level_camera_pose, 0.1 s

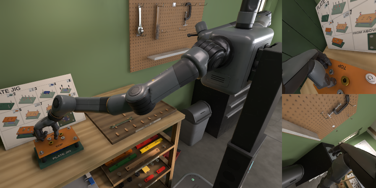R 484 335 1394, 30 93 20, 27 -29 92, 96, tips 17 -13 122, 29 106 123, 6 107 125, -18 107 121. L -435 595 631, -2 100 -4, 100 3 7, 41, tips 16 -16 124, 26 -73 124, 6 -73 125, -13 -40 67. Base. Camera 687, 1 49 87, 100 -1 0
R621584598530593520527471592096t500500500i500500500m500500500r500500500 L391649408498600496600503507041t500500500i500500500m500500500r500500500 B500500500

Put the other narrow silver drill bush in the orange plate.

L391642408497600496600503507062t500509499i501488500m500488500
